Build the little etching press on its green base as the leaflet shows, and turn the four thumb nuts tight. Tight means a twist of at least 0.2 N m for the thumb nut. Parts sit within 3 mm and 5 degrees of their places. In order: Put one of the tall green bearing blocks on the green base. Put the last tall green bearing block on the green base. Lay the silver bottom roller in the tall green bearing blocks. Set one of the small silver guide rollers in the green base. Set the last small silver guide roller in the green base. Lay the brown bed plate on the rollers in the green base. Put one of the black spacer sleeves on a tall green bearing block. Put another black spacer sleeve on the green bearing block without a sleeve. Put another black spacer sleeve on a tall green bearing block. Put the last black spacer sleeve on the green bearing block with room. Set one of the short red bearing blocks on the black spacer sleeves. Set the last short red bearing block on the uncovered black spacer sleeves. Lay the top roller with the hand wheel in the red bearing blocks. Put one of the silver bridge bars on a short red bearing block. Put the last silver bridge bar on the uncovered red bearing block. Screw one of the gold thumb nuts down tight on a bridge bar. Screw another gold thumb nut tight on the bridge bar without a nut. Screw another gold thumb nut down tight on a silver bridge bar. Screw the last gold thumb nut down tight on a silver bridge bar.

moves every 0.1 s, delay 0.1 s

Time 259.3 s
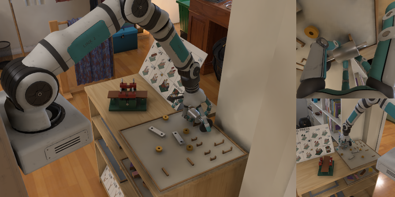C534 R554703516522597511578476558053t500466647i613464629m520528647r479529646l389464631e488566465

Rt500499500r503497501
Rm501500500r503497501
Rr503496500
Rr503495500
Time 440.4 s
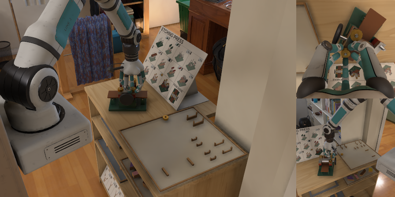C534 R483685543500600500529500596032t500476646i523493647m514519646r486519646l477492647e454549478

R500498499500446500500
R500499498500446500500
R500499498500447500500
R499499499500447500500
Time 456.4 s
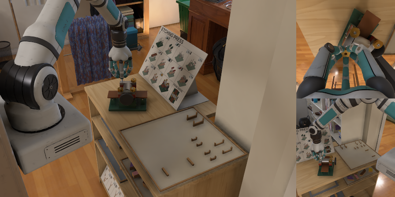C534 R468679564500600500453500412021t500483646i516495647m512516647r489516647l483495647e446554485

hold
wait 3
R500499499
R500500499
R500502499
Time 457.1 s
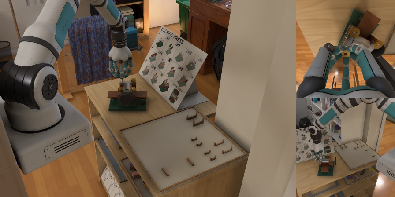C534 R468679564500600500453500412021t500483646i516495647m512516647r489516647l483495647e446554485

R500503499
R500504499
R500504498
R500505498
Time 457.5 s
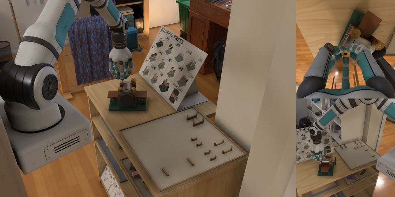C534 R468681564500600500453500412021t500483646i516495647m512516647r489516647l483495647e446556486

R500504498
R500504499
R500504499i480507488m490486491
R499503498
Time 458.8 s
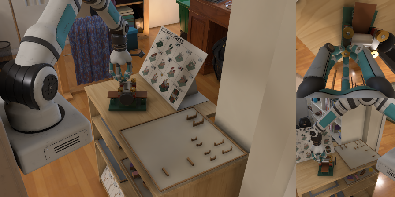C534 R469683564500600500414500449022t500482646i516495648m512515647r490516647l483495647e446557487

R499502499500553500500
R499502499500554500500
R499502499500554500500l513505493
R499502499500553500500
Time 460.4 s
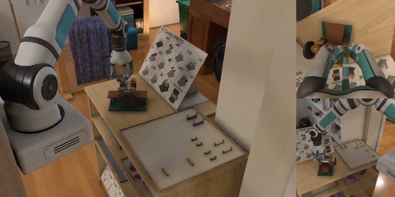C534 R468683564500600500585500553021t500482647i516495647m512515647r489515647l483494647e446557487

R501502499500554500500
R501502499500554500500
R501502499501553500500
R501502498501553500500
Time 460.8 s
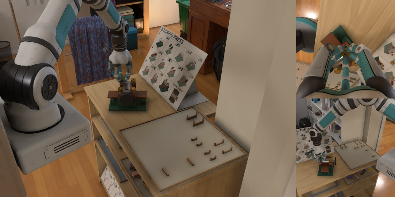C534 R468683564500600500598500479022t500482647i516495647m512515647r489516647l483494647e447557487

R500502498500554500500
R500502498500554500500
R500502498500553500500
R500502498500553500500
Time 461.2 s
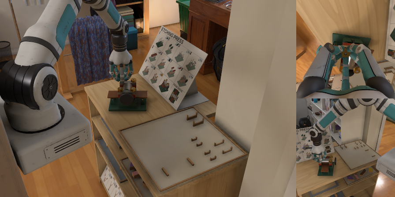C534 R468683564500600500554500416022t500482646i516495647m512516647r489516647l483494647e447557487

R500502498500554500500
R500502498500549500500
R500502498500530500500t501510494i486506492m494492495l513507492
hold
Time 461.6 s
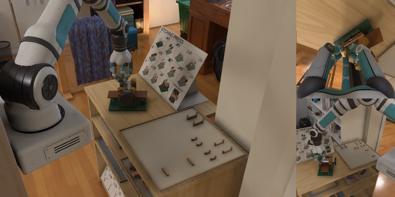C534 R468683564500600500493500400022t500482646i516495647m512516647r489516647l483495647e447557487

hold
hold
R500499499
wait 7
R500500498500499500500t501509496i487504493m494492496r508487492l512505494
R500502497500498500500t500504498i494502497m497496498r504494497l505502497
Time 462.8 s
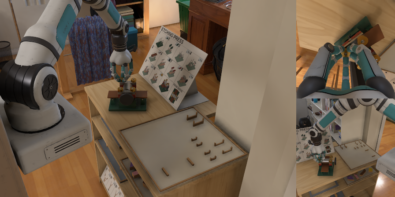C534 R468683564500600500492500400022t500483646i516496647m512516647r489516647l483495647e447557487

R500502497500496500500t500500499i500501500m501500500r500500501l500501500
R500502497500491500500t500499500i501500500r500501500l499500500
R500502498500475500500m501501500r500501500
R500501498500457500500t500499500i501499500r500501499l499501500
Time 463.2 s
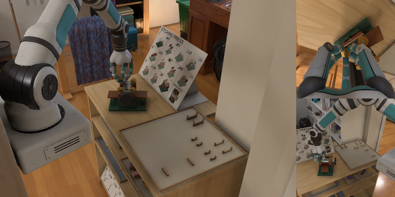C534 R468683564500600500499500400024t500481646i518496648m513517647r488517648l482494647e447557487

R500499498500449500500t500498499i501499499m501502499r499502499l499501499
R500499498500447500500t500496500i503498500m502503500r497504500l497500499
R500499498501447500500t500496500i503498499r498503500l497499499
R500499499501447500500
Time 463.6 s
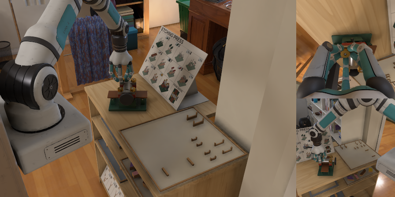C534 R468684564500600500571500429030t500478646i520494647m514519647r487520647l479494647e447557487

R500498499500448500500t500499500i503499500l498499500
R500498499500448500500i502499500r500499499
R500499499500447500500i501499500
R500499499500447500500m499500500
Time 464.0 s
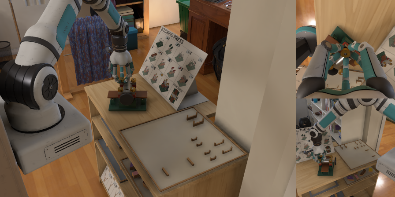C534 R468684564500600500599500489033t500476646i523493647m515520647r486521647l477493647e447557487

R500499498500447500500
R500499498500448500500
R500499499500448500500
R499499499500447500500l501500500
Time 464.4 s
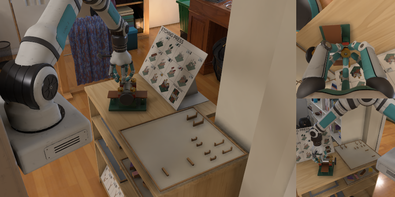C534 R469684564500600500572500569032t500476646i523493647m514520647r486520646l477493647e447557487

R499499499500447500500
R500498499500448500500
R500498499500448500500
R500499498500447500500
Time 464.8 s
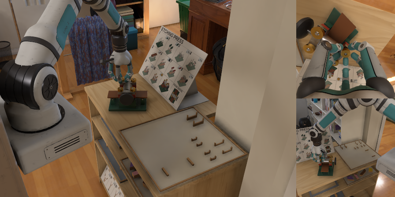C534 R468684564500600500503500600032t500476646i523493647m514520647r486520646l477493647e447557487

R500499498500447500500
R500499499500447500500
R500499499500448500500
R500499498500448500500
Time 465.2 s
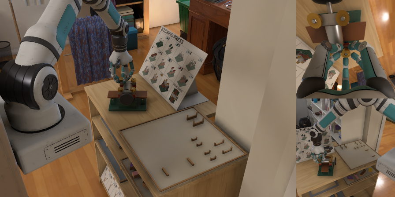C534 R468684564500600500432500573032t500476646i523493647m514520647r486520646l477493647e447558487

R500499498500447500500
R500498499501447500500
R499499499501447500500
R500499499500448500500
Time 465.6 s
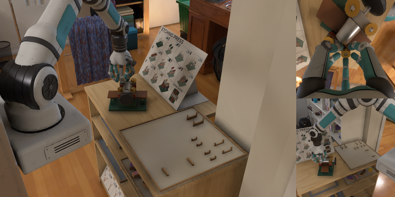C534 R468684564500600500401500514032t500476646i523493647m514520647r486520646l477493647e447557487

R500499499500448500500
R500498499500447500500
R500498498500447500500
R500499498501452500500
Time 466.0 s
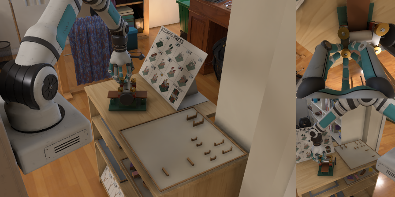C534 R468684564500600500426500433032t500476646i523493647m514520647r486520646l477493647e447557487

R500499498501471500500
hold
R500499499500499500500
hold
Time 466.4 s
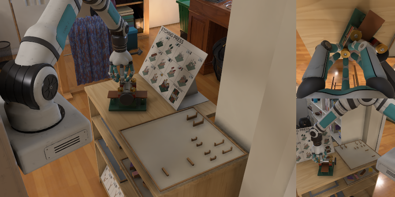C534 R469684564500600500454500411032t500476646i523493647m514520647r486520646l477493647e447557487

R500499499500501500500t500501501i497501500m499498500r501499501l502501500
R499498499500503500500t500504501i495502500m497495500r502496501l505502500
R499499498500510500500t500504500i495502500r503496500
R500499498500528500500t500506500i494502500m497495500r503495500l505502500
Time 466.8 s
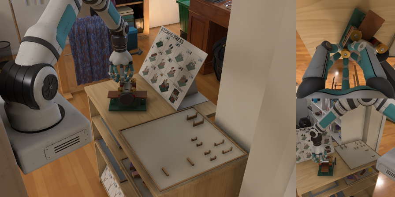C534 R468684564500600500451500413028t500478647i520494647m512517647r487518647l480494647e447557487

R500499499500544500500t500506499i494502499m496495499r504495499l501500499
R500499499500551500500t500501500i499500499m499500499r502497500
R500499499500553500500t500503498i494502497m495495497r503495497l508501497
R500499499500553500500t500506496i490503494m492491494r506491494l512503495
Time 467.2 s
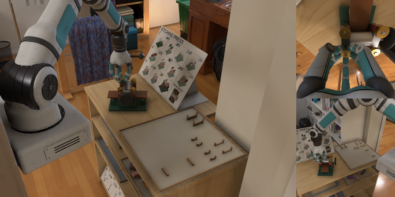C534 R468684564500600500409500459023t500481647i518494647m512515648r489516648l480494647e447557487

R500499499500553500500t500509495i486504493m490488492r508488492l515505493
R500499499500553500500l513505493
R500499499500553500500i487504493r507489493
R500498499500553499500m490490493
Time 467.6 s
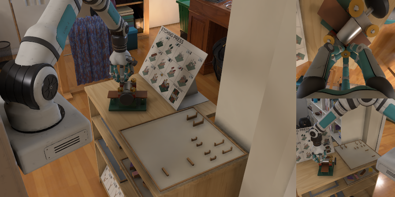C534 R468684564500600500404500526021t500482646i517495647m512514647r490515647l482494647e447558487

R500498499500553500500
R500499499500553500500
R500499499500553500500
R500498499500553500500
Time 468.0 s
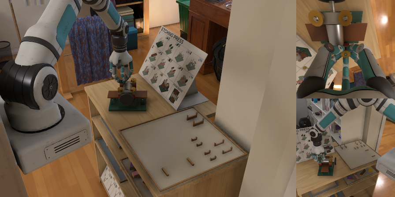C534 R468684564500600500450500587021t500482646i517494647m512514647r490515647l482494647e447558487

R500498499500553500500
R500499499500553500500
R500499499500552500500
R501498499500552500500m489490492r506489493l512506493
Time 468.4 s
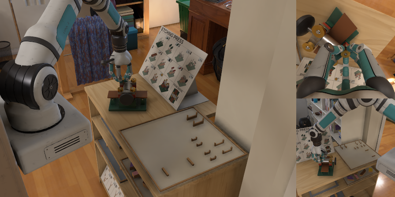C534 R468684564500600499535501594021t500482646i517494647m512514647r490515647l482494647e447558487

R501498499500553500500
R500499499501553500500
R500498498501553500500
R500498498500553500500
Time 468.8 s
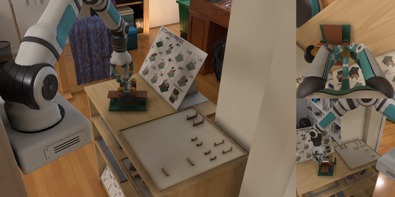C534 R468684564500600500586500551020t500482646i517494647m512514647r490515646l482494647e447558487

R500499499500553500500
R500498499500553500500
R500498498500553500500
R500499498500553500500
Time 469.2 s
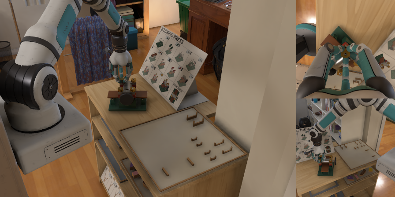C534 R468684564500600500597500476021t500482646i517495647m512514647r489515647l482494647e447558487

R500498498500553499500m489491493l512507493
R500498498500553500500
R500499499500553500500
R500498499500553500500
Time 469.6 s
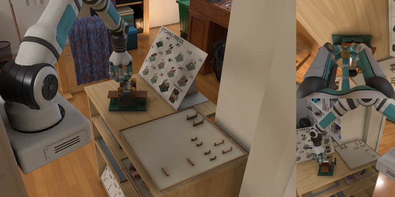C534 R468684564500600500552500415021t500482646i517495647m511514647r489515646l482495647e447557487

R500498498500546499500
R500499498500527500500
hold
hold
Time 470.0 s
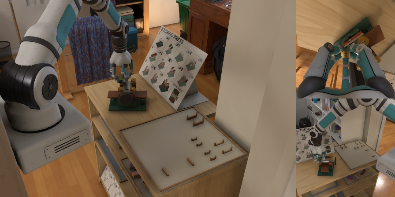C534 R468684564500600500492500400021t500482646i517495647m511514647r489515647l481495647e447558487

R500498499500499499500t500507496i489503494m491492494r506490494l511506494
R500498499500498499500t500503499i495502498m496496498r503495498l505503498
R500498499500496500500t500499500i500499500m501500500r501500500l500500501
R500498498500490500500i501500500r500501500l499500500
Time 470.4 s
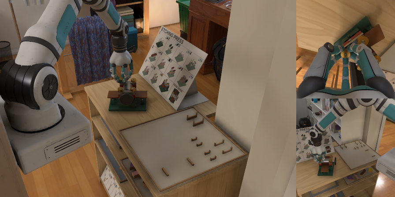C534 R468684564500600500493500400021t500482646i517495647m511515647r489515647l481495647e447558487

R500499498501474500500m500500499
R500499499501457500500t500499499i501499499m500501499r500501499l499500499
R500499499500449500500t500498499i501499499m501502499r499502499l498500499
R500499499500448500500t500496499i503498499m502503500r498503499l496499499
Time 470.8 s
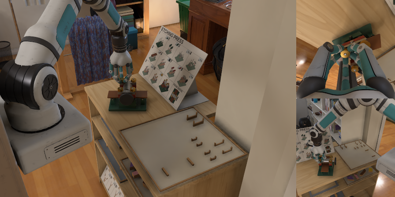C534 R469684564500600500529500404024t500480646i519495647m512515647r488517647l480494647e447557487

R500499498500448500500t500496500i503499500l497499500
R500499498500447500500t500498500i503499500m502502500
R500499499500447500500t500500501m501502500l500499500
R500499499500447500500
